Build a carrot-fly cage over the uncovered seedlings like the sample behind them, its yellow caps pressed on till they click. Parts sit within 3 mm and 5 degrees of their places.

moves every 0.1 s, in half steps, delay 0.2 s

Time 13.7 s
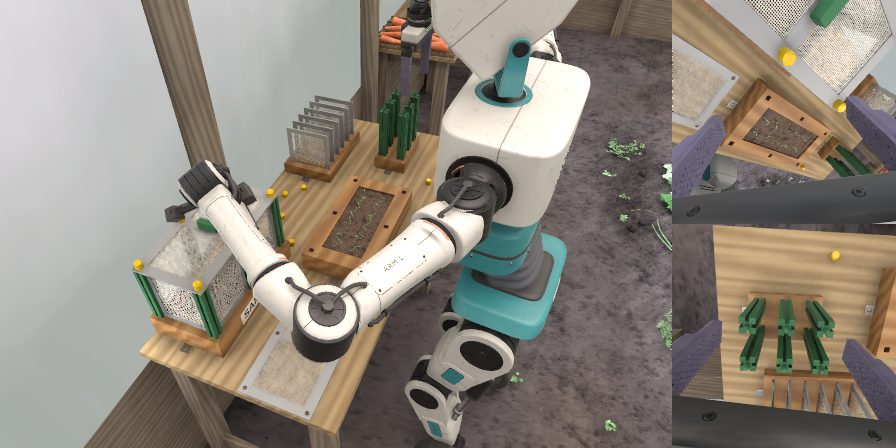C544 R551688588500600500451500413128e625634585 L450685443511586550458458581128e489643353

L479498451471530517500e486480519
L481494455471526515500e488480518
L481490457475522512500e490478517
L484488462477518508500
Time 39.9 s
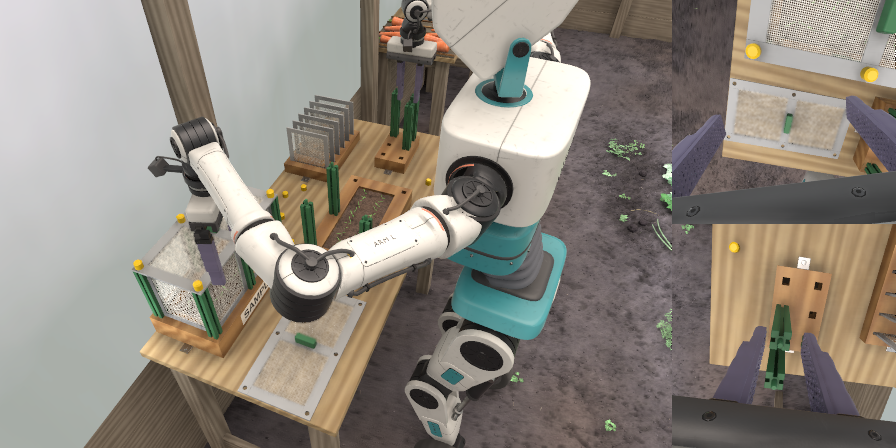C544 R548703587500600499409500541038e623637585 L440682420500600500508500600128e484633361

R500538500e496498501
R497514499
hold
hold
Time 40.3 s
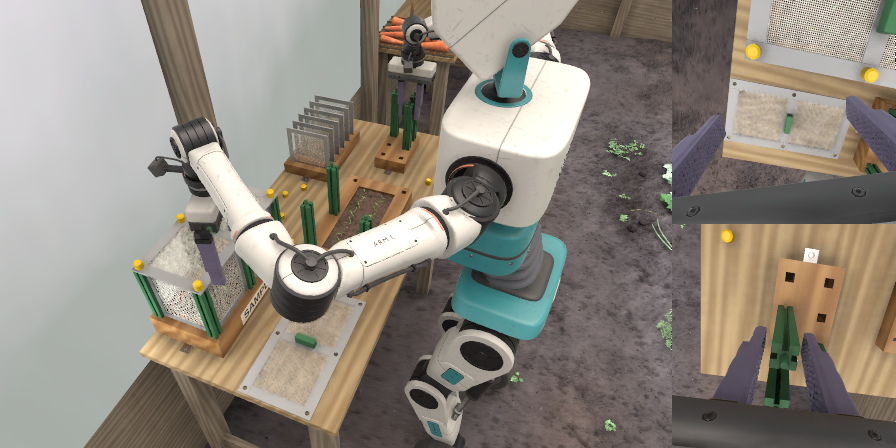C544 R549717588500600500409500541038e623638586 L440682420500600500508500600128e484633361

hold
R500500500500500500462
hold
hold
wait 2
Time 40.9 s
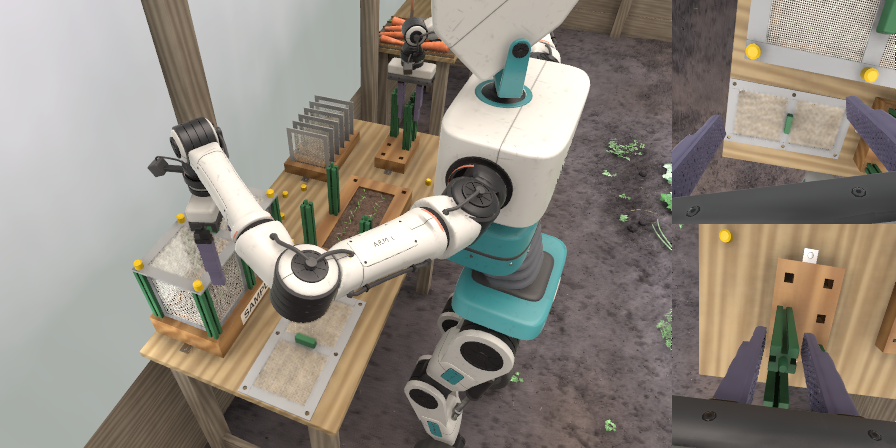C544 R549717588500600500409500541038e623639586 L440682420500600500508500600128e484633361

hold
R500488500
R500466500
R500444500
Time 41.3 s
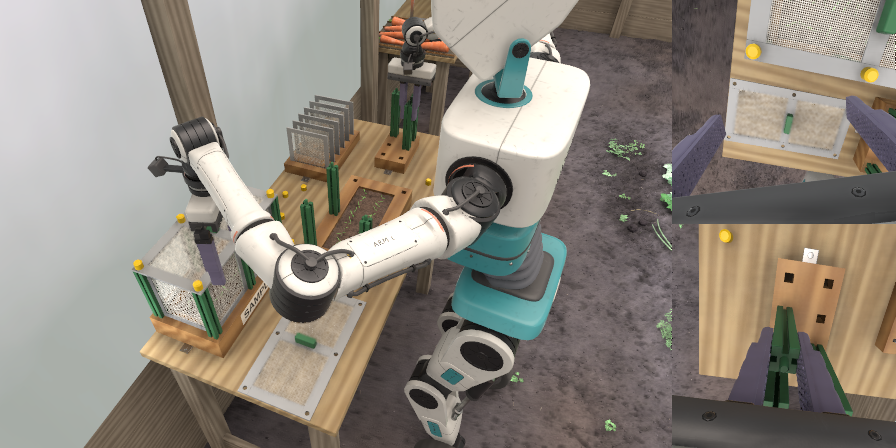C544 R549717588500600500409500541024e623639586 L440682420500600500508500600128e484633361

R500430500
R496422483
R489414455
R478430421
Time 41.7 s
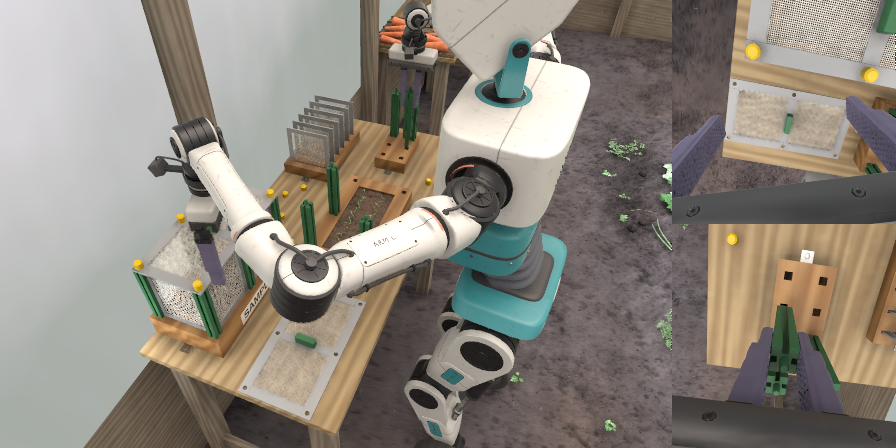C544 R549704588500600500409500541024e624637585 L440682420500600500508500600128e484633361

R470464392
R469490379e446466503
R468500374e434460499
R467500373
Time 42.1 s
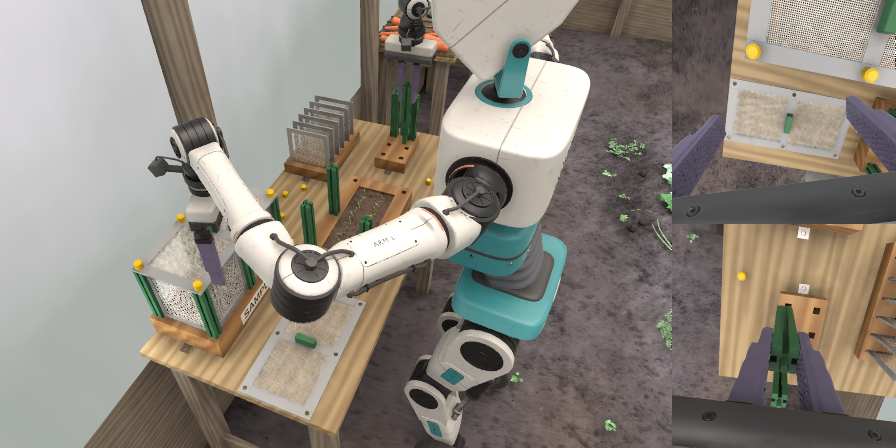C544 R544692569500600501409500541024e618632586 L440682420500600500508500600128e484633361

R468502370
R466502371
R467500373e394460468
R466500371e390458456
